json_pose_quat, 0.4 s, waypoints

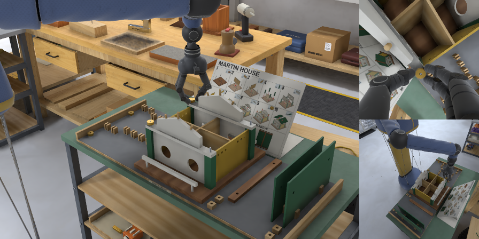R 845 -181 195, -1 0 -100, -81 58 1, 20, tips 0 -20 176, 15 22 177, -15 22 178. Base. Camera -241 -1312 968, 58 65 -49, 73 -68 -3
{"arm": {"position": [0.845, -0.181, 0.195], "rotation": [0.005, 0.456, -0.890, -0.001], "gripper": 0.020, "thumb": [0.000, -0.020, 0.176], "index": [0.015, 0.022, 0.177], "middle": [-0.015, 0.022, 0.178]}, "base": [0.000, 0.000, 0.000]}

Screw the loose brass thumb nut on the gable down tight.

{"arm": {"position": [0.846, -0.177, 0.195], "rotation": [0.005, 0.768, -0.640, -0.001], "thumb": [0.000, -0.022, 0.176], "index": [0.015, 0.021, 0.177], "middle": [-0.015, 0.021, 0.178]}}
